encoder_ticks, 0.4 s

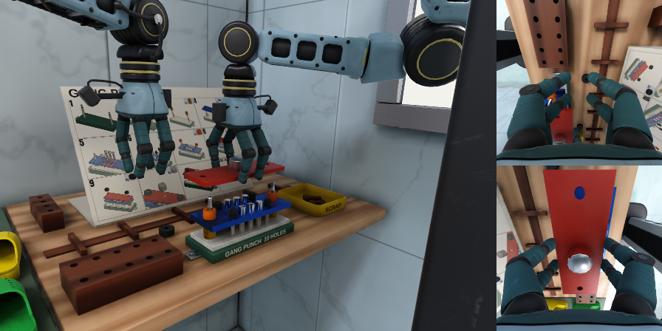R joints 13 23 -44 102 25 -95 -139, 377 -115 130, 1 0 -100, -100 -8 -1, 61, tips 19 -38 130, 19 40 131, -19 40 131, -19 -38 131. L joints 55 23 -88 90 -123 79 75, 410 47 150, 0 0 -100, 100 9 0, 22, tips 19 19 131, 19 -19 131, -19 -20 131, -19 19 131. Torso joints 908. Base. Camera -121 232 295, 77 -58 -25, -59 -80 3
2201,2309,1543,3212,2335,970,465,61,19,-38,130,19,40,131,-19,40,131,-19,-38,131,2670,2309,1048,3077,650,2947,2904,22,19,19,131,19,-19,131,-19,-20,131,-19,19,131,908,0,0,2048

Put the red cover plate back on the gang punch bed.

2159,2329,1524,3241,2319,988,486,46,19,-15,126,19,3,122,-19,3,121,-19,-4,122,2670,2309,1048,3076,650,2947,2904,23,19,19,132,19,-19,131,-19,-19,131,-19,19,131,908,0,0,2048
